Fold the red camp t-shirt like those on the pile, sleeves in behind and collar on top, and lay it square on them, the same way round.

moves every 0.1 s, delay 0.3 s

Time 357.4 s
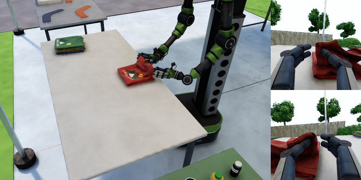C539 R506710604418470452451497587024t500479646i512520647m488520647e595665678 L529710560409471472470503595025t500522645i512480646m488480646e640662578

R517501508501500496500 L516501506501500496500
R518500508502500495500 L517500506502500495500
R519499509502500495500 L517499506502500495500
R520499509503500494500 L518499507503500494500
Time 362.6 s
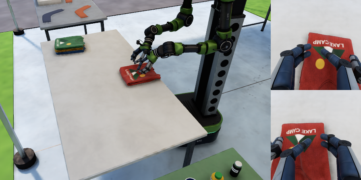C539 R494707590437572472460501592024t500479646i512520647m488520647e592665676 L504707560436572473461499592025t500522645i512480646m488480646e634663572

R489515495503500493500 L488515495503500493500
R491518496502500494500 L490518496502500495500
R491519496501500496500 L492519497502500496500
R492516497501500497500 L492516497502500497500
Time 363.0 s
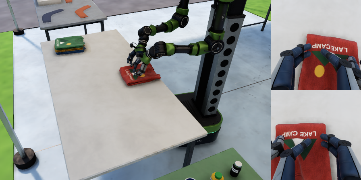C539 R489711587446581477460500592024t500479646i512520647m488520647e581664669 L497711558446581477460500592025t500522645i512480646m488480646e620665570

R492512497501500498500 L492513497501500497500
R492507497501500498500 L492507497
R491503496 L492503497
R491500496500500499500 L492500496
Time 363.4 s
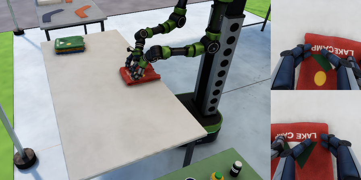C539 R485718585451584479460500592024t500479646i512520647m488520647e576662665 L494717556450584479460500592025t500522645i512480646m488480646e614665569

R491499496 L492499496
R492499497 L492499497
R492500497 L492499497
R492499497 L492499497
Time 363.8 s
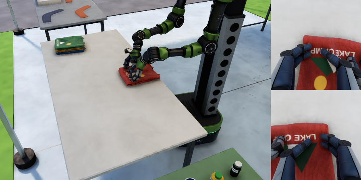C539 R482719584452585479460500592024t500479646i512520647m488520647e572661662 L491719555451585479460500592025t500522645i512480646m488480646e610664568

R492499497 L493500497
R493499497 L493499497
R493499497 L494499498
R494499498 L495499498
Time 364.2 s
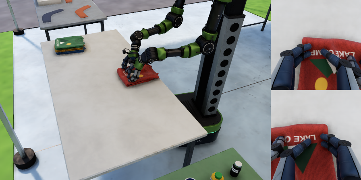C539 R479719582452585479460500592024t500479646i512520647m488520647e568660660 L487719553451585479460500592025t500522645i512480646m488480646e606664567

R495499498m500499500 L496499499
R496500499500500501500 L497499499
R496499499 L497499499
R497499499
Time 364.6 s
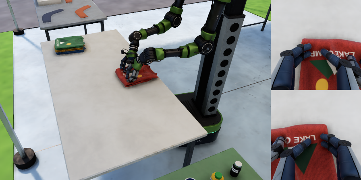C539 R476719582452585479460500592024t500479646i512520647m488520647e566659659 L485719552451585479460500592025t500522645i512480646m488480646e604664567

Rm500501500 L499499500
L500499500
hold
hold
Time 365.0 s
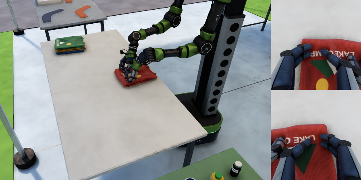C539 R475719581452585479460500592024t500479646i512520647m488519646e565658658 L484719552451585479460500592025t500522645i512480646m488480646e602664566

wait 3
L501499501
hold
hold
R500496500t500498500i500502500m500502500 L501496501t500502500i500498500m500498500
R500492500 L501492501
R501486501500500499500t500498500m500502500 L501487501
R501483502 L502482500501500499500
R502481502 L503481500
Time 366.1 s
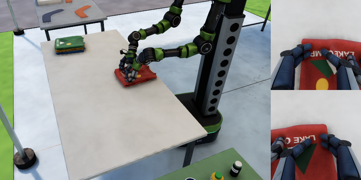C539 R475719581452585479460500592025t500478646i512521647m488521646e565658658 L484718552451585479460500592026t500522645i512479646m488479646e602664566

R502483502501500499500 L503482500501500498500
R503486503501500497500 L505487500501500497500
R505489505502500495500 L507490500502500495500
R511492509503500493500 L515493502503500493500
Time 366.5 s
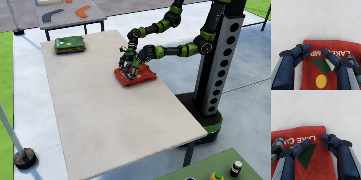C539 R475714581452585479460500592028t500477646i512522647m488522646e565658658 L484713552452585480461500592028t500523645i512478647m488478646e603664566

R518493514504500491500 L524493504504500491500
R526495519504500490500 L535495507504500489500
R531495522505500488500 L542495509505500488500
R536496525505500487500 L547496510505500487500
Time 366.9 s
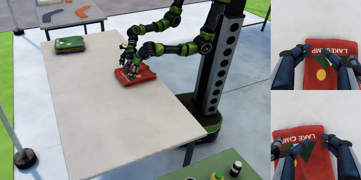C539 R477710583457588481460500592028t500477646i512522647m488522646e565658658 L487710552457588482461500592028t500523645i512478647m488478646e602664566

R536496525506500487500 L548496511505500487500
R536497525506500487500 L546497511505500487500
R534497522506500487500 L543498511505500487500
R530499519505500488500 L536499511505500488500
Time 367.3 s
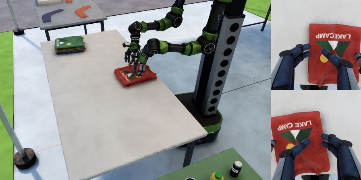C539 R489708591471595487460501592028t500477646i512522647m488522646e570661663 L503708555471595488461500592028t500523645i512478647m488478646e610665568

R526500515504500490500 L530501510505500489500
R522503513504500491500 L524503509504500491500
R520506511503500492500 L521506509503500492500
R517509509503500493500 L519509509502500494500
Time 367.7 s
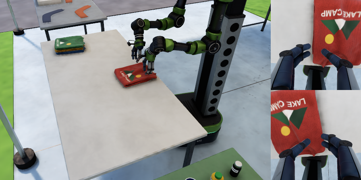C539 R499707598484598493460500592028t500477646i512522647m488522646e573662665 L517708559484598493461500592028t500523645i512478647m488478646e615665569

R516512508503500494500 L516511508502500495500
R513512507502500495500 L513512507502500495500
R511511505502500496500 L510511505502500496500
R508508504 L507509504502500497500
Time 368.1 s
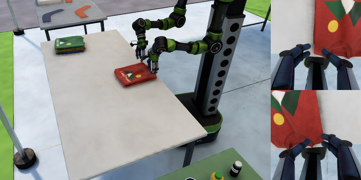C539 R507709603494600497460501592028t500477646i512522647m488522646e576662666 L524710562494600497461500592028t500523645i512478647m488478646e618665570

R505506502501500498500 L505506503501500498500
R503503501
hold
hold
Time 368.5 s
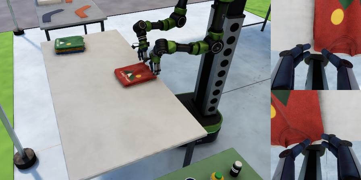C539 R511714605499600500461500592028t500477646i512522647m488522646e577663667 L528714564499600500460500592028t500523645i512478647m488478646e619665570

R501500501 L501500501
R500503503 L500503502
R499506505 L500506503
R498510506 L500510504
R498512507 L500512505
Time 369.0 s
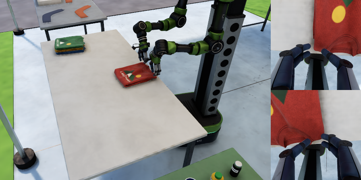C539 R511715605500600500461500592028t500477646i512522647m488522646e577663667 L529714565500600500460500592028t500523645i512478647m488478646e619665570

R499513505500499501500 L500513504
R500513503 L500513503
R500513501 L501513502
R501513501500500500500 L501513501
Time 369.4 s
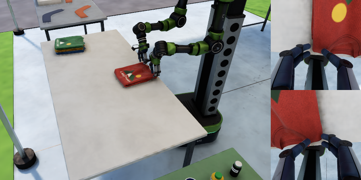C539 R510718607500600500460500592028t500477646i512522647m488522646e577663668 L529718566500600500461500592028t500523645i512478647m488478646e620665570

R500511501 L501511501
R501509501 L501509501
R501508501 L501506501
R501506501 L502505500
